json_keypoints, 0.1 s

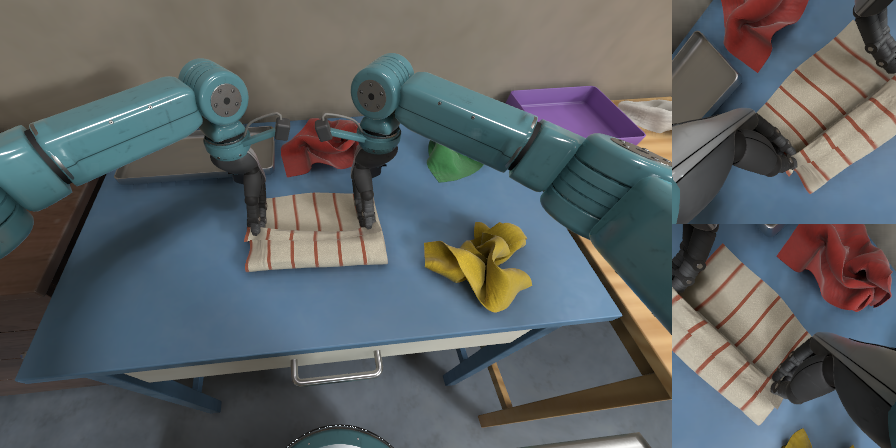R 499 -94 816, -71 0 -71, 71 0 -71, 0, tips 15 39 124, 21 54 126, 4 54 125. L 504 98 819, -70 1 -71, -71 0 70, 0, tips 15 -40 125, 22 -54 126, 4 -53 125. Base. Head -6 54. Camera 179 -7 1261, 58 -6 -81, -10 -99 0
{"right": {"points": [584.1, -93.9, 900.7, 492.3, -94.1, 822.8, 506.5, -94.1, 808.6], "thumb": [15.1, 39.0, 124.1], "index": [21.0, 53.5, 125.6], "middle": [4.2, 53.6, 125.3]}, "left": {"points": [588.5, 97.1, 903.9, 496.9, 97.8, 825.7, 511.1, 97.8, 811.6], "thumb": [15.2, -40.2, 124.9], "index": [21.8, -53.6, 125.9], "middle": [4.2, -53.0, 124.9]}, "base": [0.0, 0.0, 0.000], "head": [-0.100, 0.948]}

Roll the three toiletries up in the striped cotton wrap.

{"right": {"points": [585.2, -94.6, 902.1, 485.3, -94.3, 832.3, 515.6, -94.5, 802.1], "thumb": [15.0, 28.5, 124.6], "index": [21.1, 65.9, 125.6], "middle": [4.2, 65.8, 125.2]}, "left": {"points": [589.3, 97.0, 904.7, 489.3, 97.8, 834.9, 520.3, 97.8, 804.1], "thumb": [15.5, -27.7, 124.4], "index": [20.9, -67.6, 125.4], "middle": [4.1, -65.7, 125.0]}, "base": [0.1, 0.1, 0.000]}
